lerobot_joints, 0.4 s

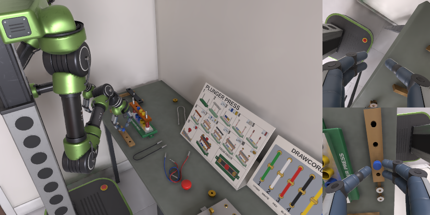R joints -53 -21 133 -31 -85 -132, 291 -36 839, 0 0 -100, -100 0 0, 19, tips 0 -18 144, 12 19 145, -12 18 145. L joints -1 -51 141 -20 -54 -148, 217 249 810, 0 0 -100, 91 41 0, 33, tips 0 26 146, 12 -25 146, -12 -25 146. Torso joints 594. Base. Camera -43 -1072 1679, 39 72 -57, 87 -50 -4
{"right_j1.pos": -52.5, "right_j2.pos": -21.2, "right_j3.pos": 132.5, "right_j4.pos": -30.6, "right_j5.pos": -85.1, "right_j6.pos": -132.1, "right_grip.pos": 15, "right_thumb_x.pos": 0.0, "right_thumb_y.pos": -17.9, "right_thumb_z.pos": 143.8, "right_index_x.pos": 11.5, "right_index_y.pos": 18.7, "right_index_z.pos": 145.3, "right_middle_x.pos": -11.5, "right_middle_y.pos": 18.0, "right_middle_z.pos": 145.3, "left_j1.pos": -1.3, "left_j2.pos": -51.3, "left_j3.pos": 141.2, "left_j4.pos": -19.9, "left_j5.pos": -54.3, "left_j6.pos": -148.3, "left_grip.pos": 26, "left_thumb_x.pos": 0.0, "left_thumb_y.pos": 25.7, "left_thumb_z.pos": 145.6, "left_index_x.pos": 11.5, "left_index_y.pos": -24.6, "left_index_z.pos": 146.2, "left_middle_x.pos": -11.5, "left_middle_y.pos": -24.5, "left_middle_z.pos": 146.2, "t1.pos": 594.0, "forward.pos": 0.0, "left.pos": 0.0, "turn_left.pos": 0.0}

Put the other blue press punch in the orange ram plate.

{"right_j1.pos": -52.5, "right_j2.pos": -21.9, "right_j3.pos": 130.7, "right_j4.pos": -30.7, "right_j5.pos": -82.8, "right_j6.pos": -130.8, "right_grip.pos": 19, "right_thumb_x.pos": 0.0, "right_thumb_y.pos": -20.7, "right_thumb_z.pos": 145.3, "right_index_x.pos": 11.5, "right_index_y.pos": 19.9, "right_index_z.pos": 146.1, "right_middle_x.pos": -11.5, "right_middle_y.pos": 20.4, "right_middle_z.pos": 146.2, "left_j1.pos": -1.3, "left_j2.pos": -51.3, "left_j3.pos": 141.2, "left_j4.pos": -19.9, "left_j5.pos": -54.3, "left_j6.pos": -148.3, "left_grip.pos": 26, "left_thumb_x.pos": 0.0, "left_thumb_y.pos": 25.7, "left_thumb_z.pos": 145.6, "left_index_x.pos": 11.5, "left_index_y.pos": -24.7, "left_index_z.pos": 146.1, "left_middle_x.pos": -11.5, "left_middle_y.pos": -24.6, "left_middle_z.pos": 146.2, "t1.pos": 594.0, "forward.pos": 0.1, "left.pos": 0.0, "turn_left.pos": 0.0}
